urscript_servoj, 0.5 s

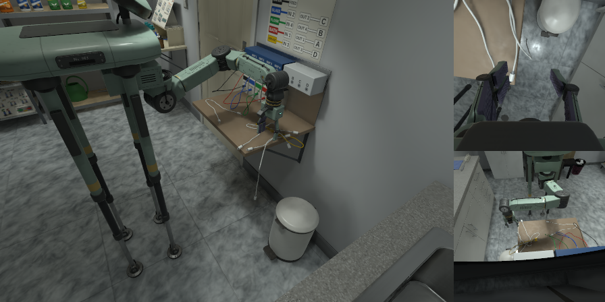R joints -12 108 86 101 -109 -90 -101, 600 -321 903, 0 0 -100, 18 -98 0, 70. Torso joints 604. Base. Camera -9 -960 1495, 41 66 -63, 86 -51 2
servoj([-0.2129, 1.8881, 1.5008, 1.7712, -1.8968, -1.5783, -1.7549])
rq_move(106)
set_torso([0.604])
set_base([0.000, 0.000, 0.0000])

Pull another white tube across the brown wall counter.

servoj([-0.0252, 1.9216, 1.6071, 1.8071, -1.7558, -1.6572, -2.1281])
rq_move(178)
set_base([0.000, 0.000, 0.0001])
